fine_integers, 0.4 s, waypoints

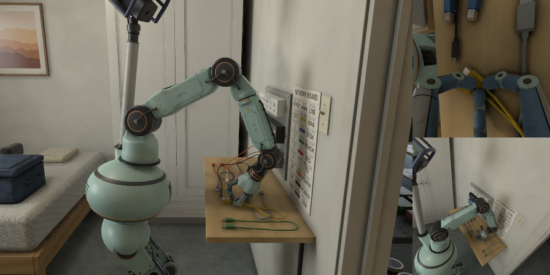R 314 -151 805, -35 42 -84, 54 -64 -55, 11, tips 0 -17 132, 12 4 132, -10 3 132. Base. Camera -144 -1226 1344, 29 93 -23, 96 -30 1
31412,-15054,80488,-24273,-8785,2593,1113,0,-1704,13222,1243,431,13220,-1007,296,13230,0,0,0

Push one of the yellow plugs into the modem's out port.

31379,-14986,82686,-24258,-8770,2623,0,0,-1177,13001,417,245,12854,-486,265,12941,7,2,0
